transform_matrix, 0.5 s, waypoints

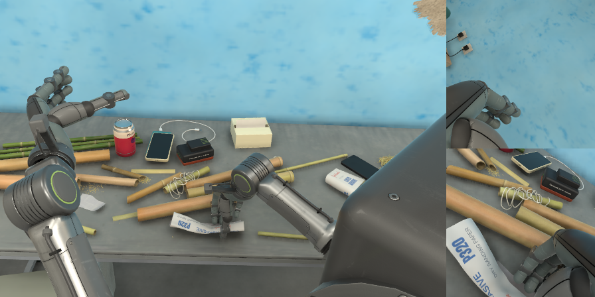R 616 -268 825, -8 19 -98, 84 -52 -17, 44, tips 18 27 148, 25 91 150, 5 87 150, -15 90 145, -33 88 130. L 703 3 1291, 24 -96 15, -97 -24 0, 114, tips 18 13 147, 25 -124 148, 5 -124 149, -15 -125 145, -33 -123 122. Camera 75 338 1641, 55 -61 -57, -71 -70 5
right matrix: 0.538 0.839 -0.080 0.616 0.835 -0.517 0.190 -0.268 0.118 -0.169 -0.979 0.825; gripper: 0.044; thumb: 0.018 0.027 0.148; index: 0.025 0.091 0.150; middle: 0.005 0.087 0.150; ring: -0.015 0.090 0.145; little: -0.033 0.088 0.130
left matrix: -0.036 -0.970 0.240 0.703 0.144 -0.242 -0.959 0.003 0.989 0.000 0.148 1.291; gripper: 0.114; thumb: 0.018 0.013 0.147; index: 0.025 -0.124 0.148; middle: 0.005 -0.124 0.149; ring: -0.015 -0.125 0.145; little: -0.033 -0.123 0.122

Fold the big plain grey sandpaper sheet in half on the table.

right matrix: 0.530 0.848 -0.017 0.609 0.840 -0.522 0.152 -0.296 0.120 -0.094 -0.988 0.877; gripper: 0.051; thumb: 0.018 0.022 0.148; middle: 0.004 0.090 0.149; ring: -0.015 0.091 0.144; little: -0.032 0.093 0.130
left matrix: -0.038 -0.970 0.240 0.703 0.144 -0.242 -0.959 0.003 0.989 -0.002 0.149 1.291
